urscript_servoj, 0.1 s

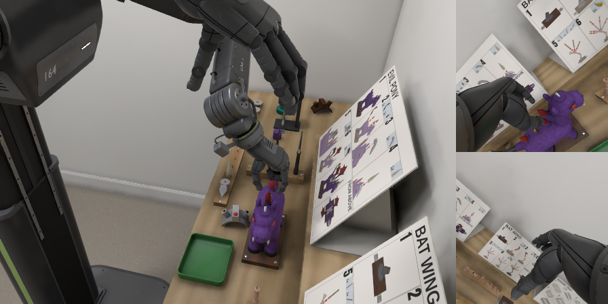R joints -14 134 31 114 106 -55 49, 490 -243 603, 0 0 -100, 100 0 0, 81, tips 13 -10 103, 18 89 104, 3 90 105, -11 90 102, -24 88 86. L joints 67 26 -98 103 27 -74 91, 506 28 225, 0 -2 -100, -100 -1 0, 17, tips 12 -19 105, 13 -60 106, 5 -36 62, -8 -34 55, -18 -33 49. Torso joints 881. Base. Camera 555 -587 796, -17 77 -62, 97 23 2
servoj([-0.2474, 2.3418, 0.5385, 1.9921, 1.8431, -0.9535, 0.8626]) # right
rq_move(0) # right
set_thumb([0.013, -0.010, 0.103]) # right
set_index([0.018, 0.089, 0.104]) # right
set_middle([0.003, 0.090, 0.105]) # right
set_ring([-0.011, 0.090, 0.102]) # right
set_little([-0.024, 0.088, 0.086]) # right
servoj([1.1754, 0.4523, -1.7123, 1.7918, 0.4740, -1.2927, 1.5931]) # left
rq_move(203) # left
set_thumb([0.012, -0.019, 0.105]) # left
set_index([0.013, -0.060, 0.106]) # left
set_middle([0.005, -0.036, 0.062]) # left
set_ring([-0.008, -0.034, 0.055]) # left
set_little([-0.018, -0.033, 0.049]) # left
set_torso([0.881])
set_base([0.000, 0.000, 0.0000])

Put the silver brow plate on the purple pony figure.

servoj([-0.2481, 2.3415, 0.5374, 1.9936, 1.8411, -0.9518, 0.8642]) # right
servoj([1.2116, 0.4579, -1.7140, 1.8185, 0.5089, -1.3105, 1.5953]) # left
rq_move(202) # left
set_thumb([0.012, -0.020, 0.105]) # left
set_index([0.013, -0.060, 0.105]) # left
set_base([0.000, 0.000, 0.0001])
